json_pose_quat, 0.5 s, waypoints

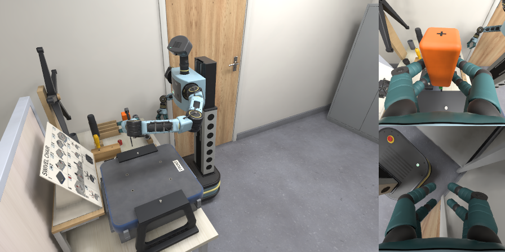R 164 -339 618, 22 21 -95, 70 -72 0, 20, tips 19 -18 131, 19 18 131, -19 18 131, -19 -18 131. L 502 319 1042, 6 -91 -40, -100 -7 1, 35, tips 19 26 130, 19 -26 131, -19 -27 131, -19 25 130. Base. Camera 558 1362 1635, -31 -79 -52, -93 38 -2
{"right": {"position": [0.164, -0.339, 0.618], "rotation": [0.056, -0.915, -0.372, -0.144], "gripper": 0.020, "thumb": [0.019, -0.018, 0.131], "index": [0.019, 0.018, 0.131], "middle": [-0.019, 0.018, 0.131], "ring": [-0.019, -0.018, 0.131]}, "left": {"position": [0.502, 0.319, 1.042], "rotation": [0.375, 0.613, -0.571, 0.396], "gripper": 0.035, "thumb": [0.019, 0.026, 0.130], "index": [0.019, -0.026, 0.131], "middle": [-0.019, -0.027, 0.131], "ring": [-0.019, 0.025, 0.130]}, "base": [0.000, 0.000, 0.000]}

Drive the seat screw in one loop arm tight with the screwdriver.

{"right": {"index": [0.019, 0.019, 0.131]}, "left": {"position": [0.482, 0.368, 1.044], "rotation": [0.383, 0.606, -0.574, 0.396], "gripper": 0.021, "thumb": [0.019, -0.002, 0.119], "index": [0.019, 0.014, 0.110], "middle": [-0.019, 0.015, 0.109], "ring": [-0.019, -0.014, 0.110]}}
